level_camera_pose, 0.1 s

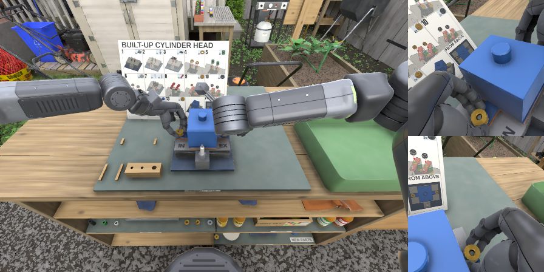R 73 398 388, -23 94 25, 73 0 69, 18, tips 16 29 124, 25 62 126, 6 62 124, -10 41 57, -22 40 52. L -83 398 391, 29 94 -18, -53 0 -85, 18, tips 16 -29 124, 23 -62 125, 6 -62 125, -10 -41 57, -21 -41 52. Base. Head 0 45. Camera 494, 0 73 68, 100 0 0
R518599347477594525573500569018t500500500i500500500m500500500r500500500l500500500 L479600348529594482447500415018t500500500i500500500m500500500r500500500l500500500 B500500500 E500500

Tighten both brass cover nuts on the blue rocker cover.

R518599347479594526576499565005t499500500i499500500m501501500r501500500l500499501 L479600348528594480442500419005t501500500i500499500m500499500l500500501
